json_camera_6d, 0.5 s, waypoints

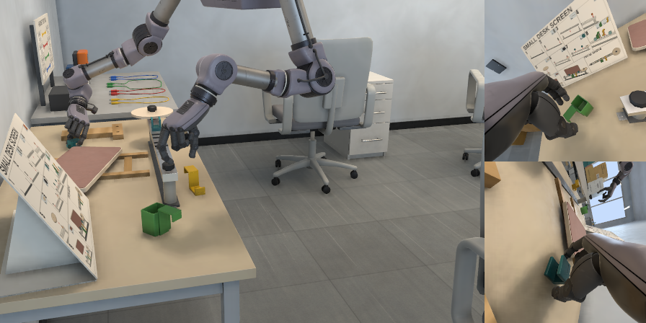R -610 -69 1865, -38 92 -10, 62 17 -77, 35, tips 15 12 125, 24 80 126, 5 43 74, -11 40 66, -27 38 59. L -148 -15 1240, 1 94 34, 84 -20 51, 47, tips 15 -16 125, 23 -77 126, 5 -78 126, -11 -40 66, -27 -38 59. Base. Camera 1336, -1 -94 -34
{"right": {"position": [-0.610, -0.069, 1.865], "rotation": [0.690, 0.353, 0.632, 0.618, 0.168, -0.768], "gripper": 0.035, "thumb": [0.015, 0.012, 0.125], "index": [0.024, 0.080, 0.126], "middle": [0.005, 0.043, 0.074], "ring": [-0.011, 0.040, 0.066], "little": [-0.027, 0.038, 0.059]}, "left": {"position": [-0.148, -0.015, 1.240], "rotation": [-0.549, -0.277, 0.789, 0.836, -0.197, 0.512], "gripper": 0.047, "thumb": [0.015, -0.016, 0.125], "index": [0.023, -0.077, 0.126], "middle": [0.005, -0.078, 0.126], "ring": [-0.011, -0.040, 0.066], "little": [-0.027, -0.038, 0.059]}, "base": [0.000, 0.000, 0.000]}

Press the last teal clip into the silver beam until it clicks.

{"right": {"position": [-0.610, -0.067, 1.865], "rotation": [0.690, 0.353, 0.632, 0.618, 0.168, -0.768], "gripper": 0.022, "thumb": [0.015, 0.020, 0.125], "index": [0.022, 0.070, 0.126], "middle": [0.005, 0.043, 0.074], "ring": [-0.011, 0.040, 0.066], "little": [-0.027, 0.038, 0.059]}, "left": {"position": [-0.148, -0.015, 1.240], "rotation": [-0.549, -0.277, 0.789, 0.836, -0.197, 0.512], "gripper": 0.046, "thumb": [0.015, -0.016, 0.125], "index": [0.023, -0.078, 0.125], "middle": [0.005, -0.079, 0.126], "ring": [-0.012, -0.040, 0.066], "little": [-0.027, -0.038, 0.059]}, "base": [0.000, 0.000, 0.000]}
